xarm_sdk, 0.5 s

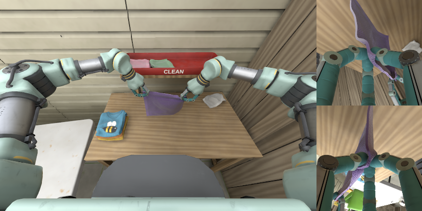R 565 -157 252, 13 38 -92, -99 9 -11, 1, tips 0 -11 143, 3 5 141, -7 4 143. L 575 76 278, 14 -38 -92, 99 -1 15, 0, tips 0 9 143, 6 -5 142, -4 -5 142. Base. Head 0 48. Camera 107 -1 701, 66 0 -75, 0 -100 0
right.set_servo_cartesian([564.9, -157.2, 252.5, -173.2, 22.7, -92.4])
right.set_gripper_position(4)
right.move_thumb(0.0, -10.7, 143.0)
right.move_index(3.5, 5.3, 140.9)
right.move_middle(-6.7, 4.5, 142.7)
left.set_servo_cartesian([575.2, 76.2, 277.8, 170.6, 21.9, 86.1])
left.set_gripper_position(0)
left.move_thumb(0.0, 9.5, 143.1)
left.move_index(6.2, -4.5, 142.3)
left.move_middle(-3.9, -5.2, 141.7)
base.move(0.0, 0.0, 0.0)
head.move(0.0, 48.0)

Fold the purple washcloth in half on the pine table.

right.set_servo_cartesian([533.7, -157.6, 193.1, -174.6, 22.6, -93.3])
right.set_gripper_position(171)
right.move_thumb(0.0, 13.8, 126.3)
right.move_index(-22.5, -12.7, 114.9)
right.move_middle(22.5, -13.4, 113.5)
left.set_servo_cartesian([535.1, 77.0, 221.9, 172.4, 22.0, 86.7])
left.set_gripper_position(179)
left.move_thumb(0.0, -15.9, 125.7)
left.move_index(-22.2, 13.2, 114.5)
left.move_middle(23.4, 13.3, 114.2)
base.move(0.0, 0.2, 0.0)
